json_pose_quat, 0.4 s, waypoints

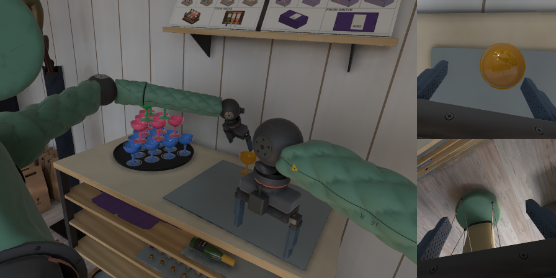R 483 -205 234, 0 0 -100, 0 -100 0, 110. L 994 231 160, 50 -1 -87, -4 -100 -1, 108. Base. Camera 81 -407 611, 68 63 -37, 69 -72 6
{"right": {"position": [0.483, -0.205, 0.234], "rotation": [0.001, 1.000, 0.000, -0.001], "gripper": 0.110}, "left": {"position": [0.994, 0.231, 0.160], "rotation": [0.002, 0.966, -0.020, 0.256], "gripper": 0.108}, "base": [0.000, 0.000, 0.000]}

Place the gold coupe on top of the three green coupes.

{"right": {"position": [0.483, -0.206, 0.234]}, "left": {"position": [1.003, 0.198, 0.142], "rotation": [-0.003, 0.966, -0.008, 0.259]}}
